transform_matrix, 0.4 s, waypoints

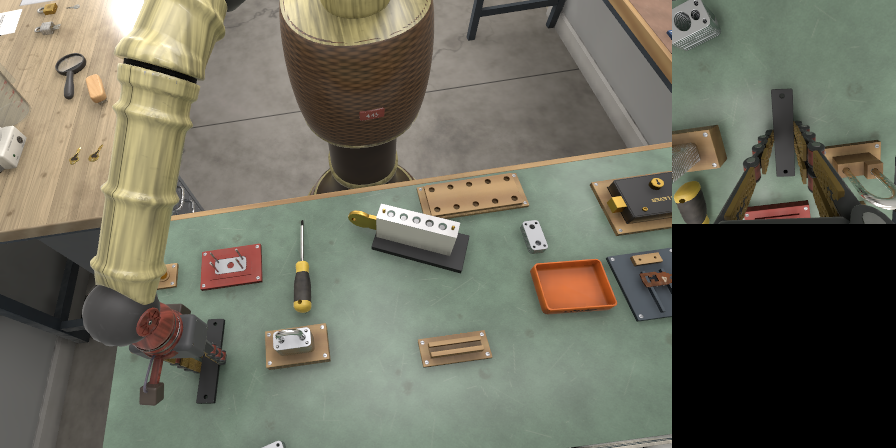R 712 -400 24, 0 0 -100, -13 -99 0, 31. Base. Camera 902 -130 753, -50 0 -87, 15 98 -9
matrix: 0.991 -0.134 0.003 0.712 -0.134 -0.991 0.005 -0.400 0.002 -0.005 -1.000 0.024; gripper: 0.031
base: 0.000 0.000 0.000

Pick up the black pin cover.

matrix: 0.995 -0.100 -0.001 0.708 -0.100 -0.995 0.002 -0.388 -0.001 -0.001 -1.000 0.154; gripper: 0.023
